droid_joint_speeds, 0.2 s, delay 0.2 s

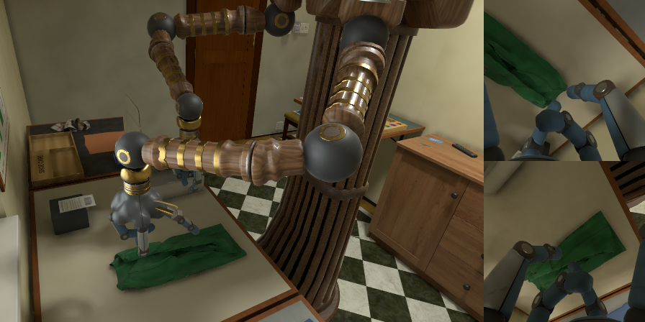R joints 18 84 -118 110 73 -66 -7, 512 41 957, 0 1 -100, -26 97 1, 22, tips 0 -19 177, 146 0 157, 0 23 179, 26 0 113. L joints 52 70 -100 91 69 -80 -47, 702 298 956, 0 -1 -100, -1 100 -1, 21, tips 0 19 177, 146 0 157, 0 -22 179, 26 0 113. Torso joints 504. Base. Camera 759 968 1568, -38 -80 -47, -92 38 9

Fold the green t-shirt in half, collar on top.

[-0.04, -0.01, -0.02, -0.31, 0.10, 0.15, -0.82, 0.89, 0.000, 0.000, 0.000, 0.000, 0.000, 0.000, 0.000, 0.000, 0.000, 0.000, 0.000, 0.000, 0.00, 0.02, -0.08, -0.06, 0.04, 0.12, -0.60, 0.89, 0.000, 0.000, 0.000, 0.000, 0.000, 0.000, 0.000, 0.000, 0.000, 0.000, 0.000, 0.000, -0.001, 0.000, 0.000, 0.00]
